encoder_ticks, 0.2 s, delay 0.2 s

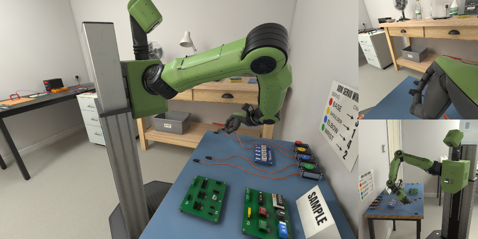R joints -43 117 113 47 101, 331 -225 56, -47 43 -77, 58 81 10, 2, tips 19 33 106, 19 56 108, 6 45 63, -10 43 55. Torso joints 502. Base. Camera -181 -741 405, 43 82 -38, 87 -49 -5
1562,3380,3329,2578,3202,2,19,33,106,19,56,108,6,45,63,-10,43,55,502,0,0,2048

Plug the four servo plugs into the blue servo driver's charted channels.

1587,3346,3250,2720,2921,0,18,35,105,19,51,105,6,45,62,-10,43,56,502,0,0,2048
